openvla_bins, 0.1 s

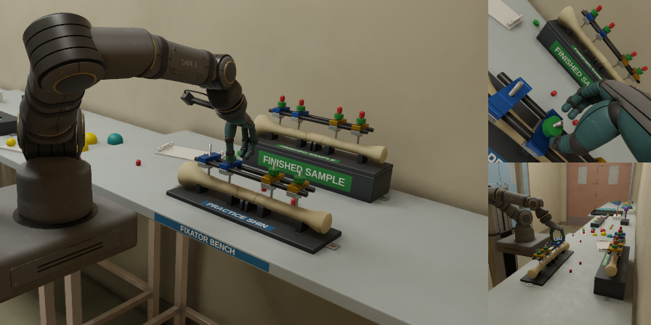R -12 -14 1033, -7 95 31, 61 -20 76, 33, tips 12 16 105, 20 62 105, 6 62 105. Base. Camera 423, 7 -95 -31

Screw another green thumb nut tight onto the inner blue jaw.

126 126 131 128 128 128 110 128 128 128 128 128 128 128 128 128 128 128 128
